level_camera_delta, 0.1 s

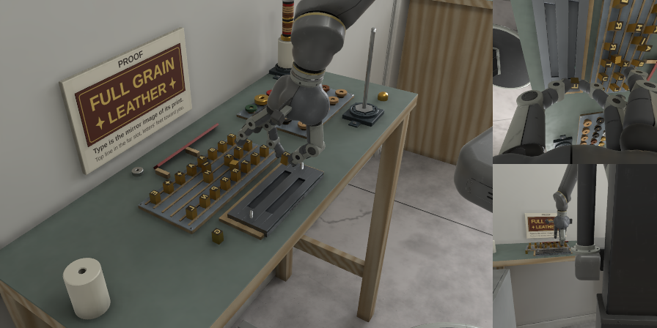R 66 559 846, -17 98 12, -80 -21 56, 11, tips 0 -18 175, 30 95 176, 0 16 177, -30 96 176. Base. Camera 631, -2 57 82, 100 3 0

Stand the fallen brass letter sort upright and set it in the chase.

R500504500500500500489t500508497i500500500m500487494r500500500
